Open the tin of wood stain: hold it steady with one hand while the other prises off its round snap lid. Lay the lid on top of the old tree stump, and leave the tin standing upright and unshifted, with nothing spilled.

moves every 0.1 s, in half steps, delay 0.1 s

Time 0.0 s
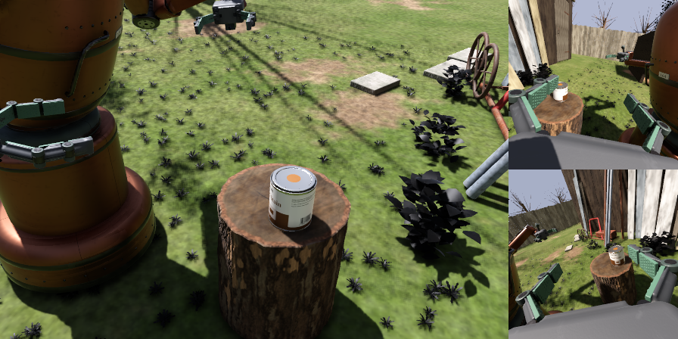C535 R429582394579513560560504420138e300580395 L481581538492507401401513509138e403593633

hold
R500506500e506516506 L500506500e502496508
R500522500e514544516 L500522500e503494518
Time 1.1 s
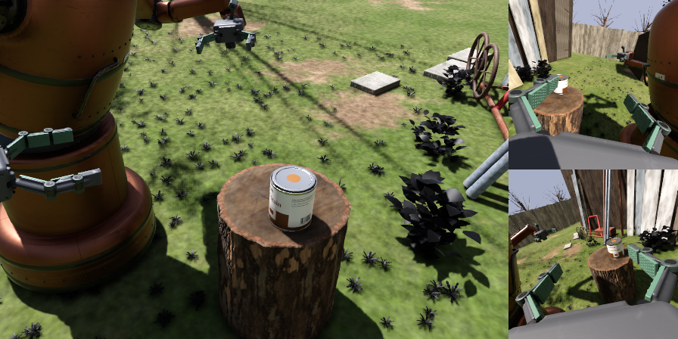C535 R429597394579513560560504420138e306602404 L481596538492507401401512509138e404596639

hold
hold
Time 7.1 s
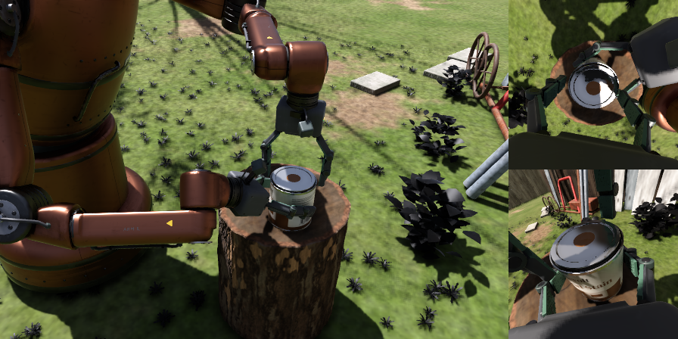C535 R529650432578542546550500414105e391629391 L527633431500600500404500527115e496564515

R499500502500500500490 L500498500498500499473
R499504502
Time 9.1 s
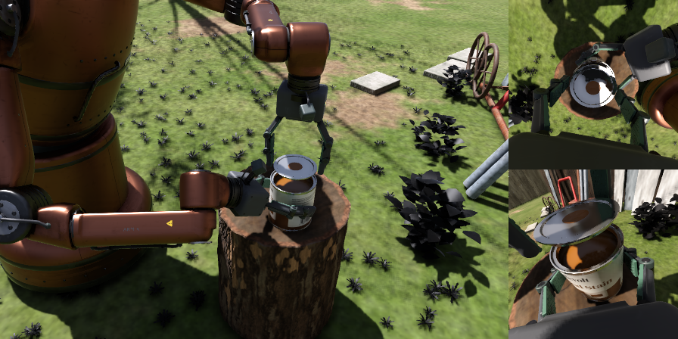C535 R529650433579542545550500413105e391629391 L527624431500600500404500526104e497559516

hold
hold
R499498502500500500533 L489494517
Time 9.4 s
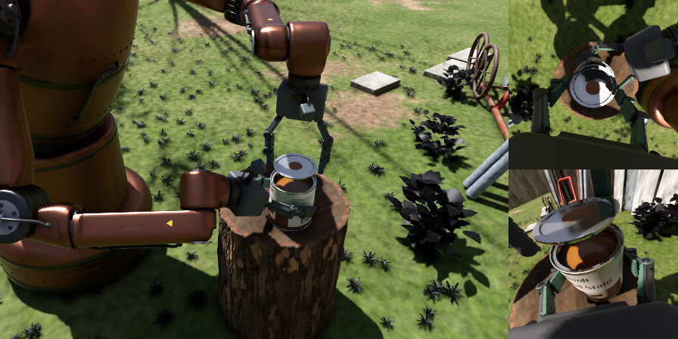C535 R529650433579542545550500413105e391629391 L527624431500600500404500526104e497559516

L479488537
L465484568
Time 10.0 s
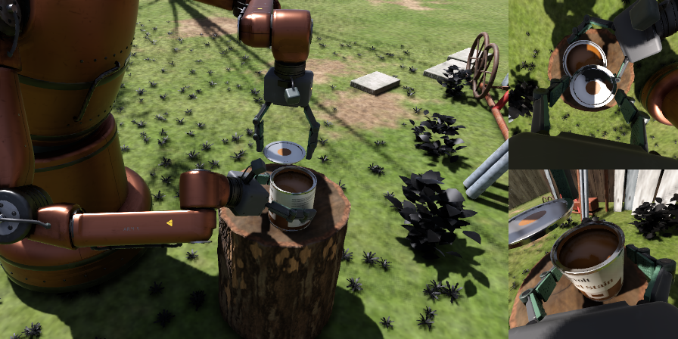C535 R528650433578542546550500414137e390629391 L520621444501600499404501526104e503561533

R463480479499500502500 L457570579e472630567
R438464463496500507500e450480459 L474596557e469606549
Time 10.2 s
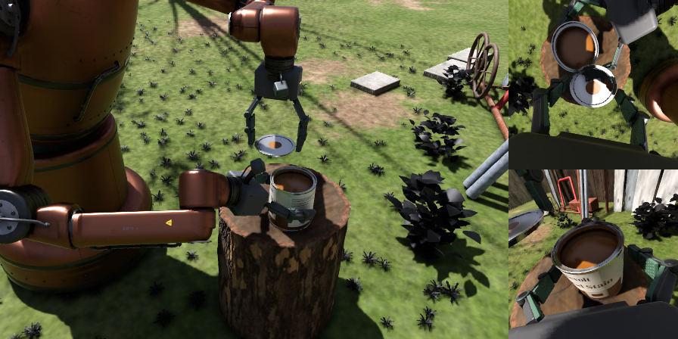C535 R528650432579542545550500413138e390628391 L515623452501600499404501527104e503569541

R418446453491500514500e444464439 L482612536e472582534
R408436447487500525500 L489620521e473566521
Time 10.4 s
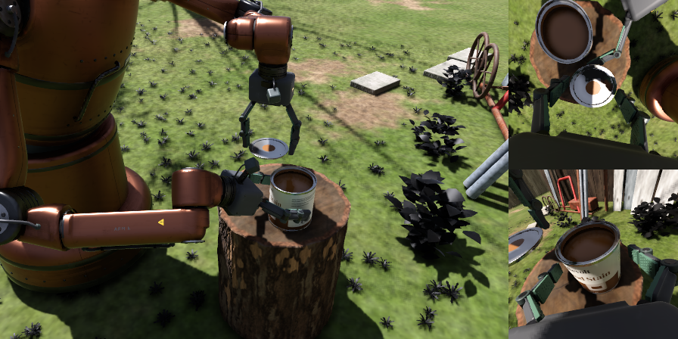C535 R524648430578543545550500413138e386627388 L513630458500600499404500527104e500579546

R408432447481500533500 L493622512e474558515
R418432453480498535500 L496612507e476550508
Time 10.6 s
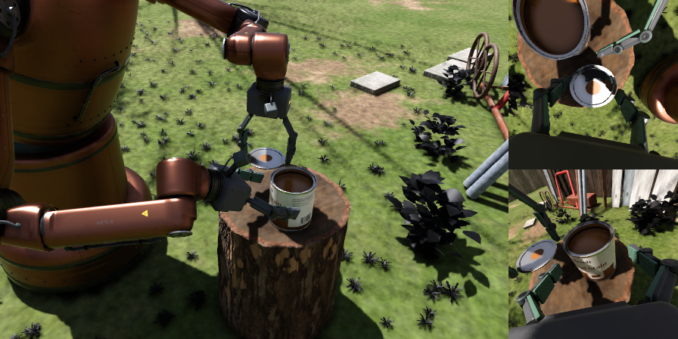C535 R516643426576549543550500413138e381624382 L512640460500600500404500526104e498585548

R432438462481498533500 L498596503e478542505
R450448471485498528500 L497574501e483532501
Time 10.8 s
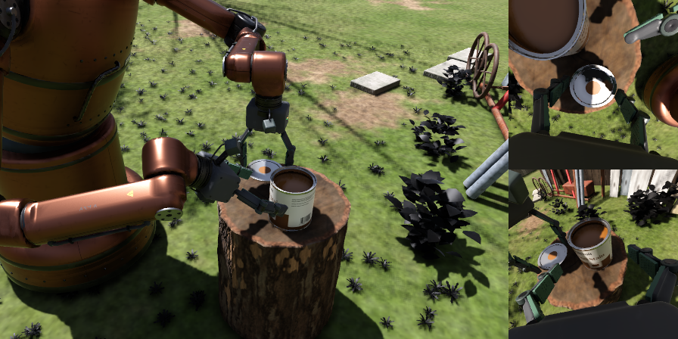C535 R511638422572556541550500413138e380617374 L511648461500600501404500526104e496589548

R465458480487500520500 L499556502
R479472489 L500538500
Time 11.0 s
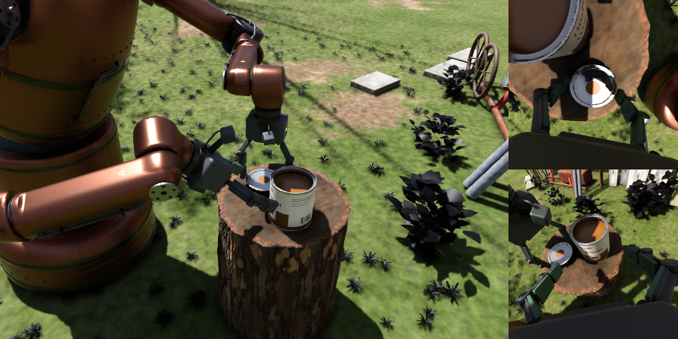C535 R504632419565566538550500413138e381612369 L511657461500600500404500526104e494592548

R492484495496500507500 L500524500
R497494498
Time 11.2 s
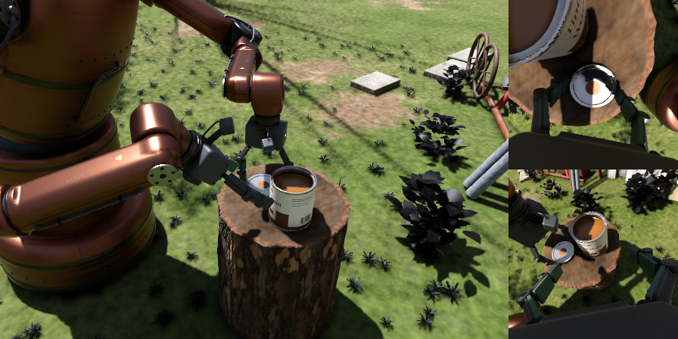C535 R502630417562570535550500413138e382609366 L511661461500600500404500526104e493594548

L497506501
hold
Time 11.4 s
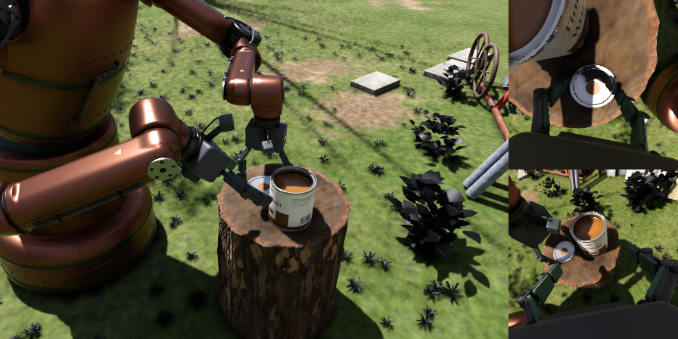C535 R502629417562571535550500413138e383608366 L511662461500600500404500526104e493594548

hold
hold
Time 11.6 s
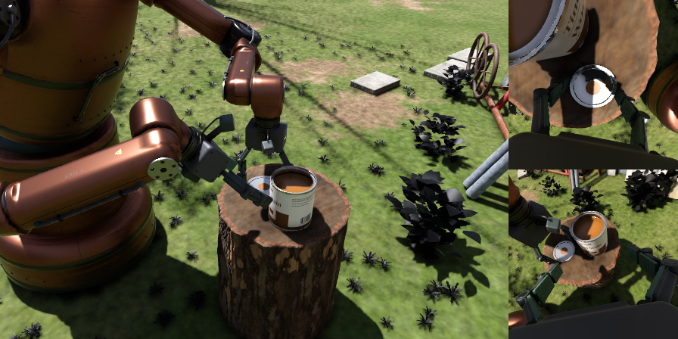C535 R501629417561571535550500413138e383608365 L511662461500600500404500526104e493594548

L497504501500500500534
hold
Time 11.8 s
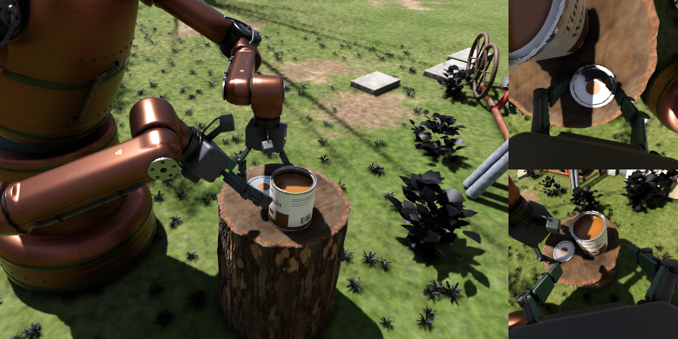C535 R501629417561571535550500413138e383608365 L511662461500600500404500526104e493594548

L500502500
L500492500
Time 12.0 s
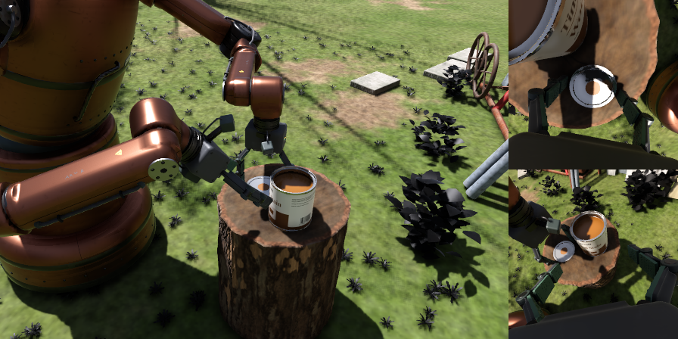C535 R502629417561571535550500413138e383608365 L511662461500600500404500526115e493595549

L500472500497500501500
L500452500494500501500
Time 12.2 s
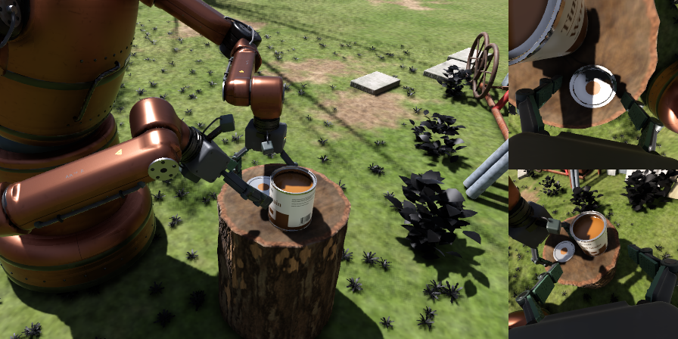C535 R502629417561571535550500413138e383608365 L511662461500600500404500526132e493595549

L501428506481500504500
L504410509469500509500e510484575
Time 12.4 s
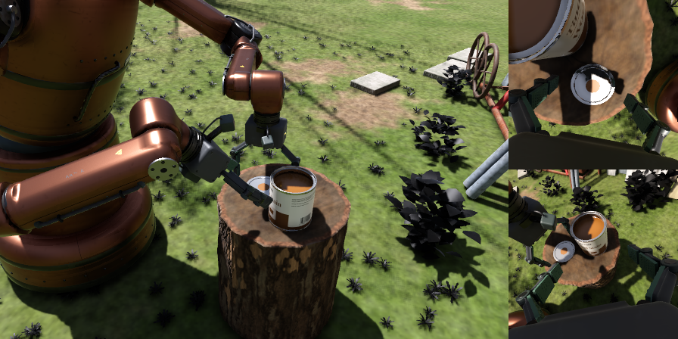C535 R502629417561571535550500413138e383608365 L511658461500600498404500526138e494594549

L504400517459500512500e507486599
L505398522454500513500e500488606
